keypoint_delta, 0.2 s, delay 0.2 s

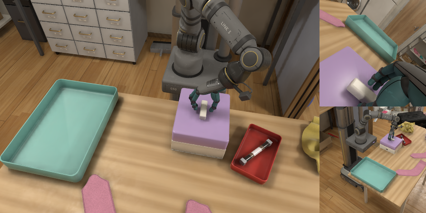R 134 565 489, -2 100 -9, -97 0 24, 36, tips 13 15 105, 18 63 105, 3 64 105. Base. Camera 689, -1 75 66, 100 1 0

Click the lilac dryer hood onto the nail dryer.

R494442513503499507503500507t500500500i500500500m500501500 B500500500
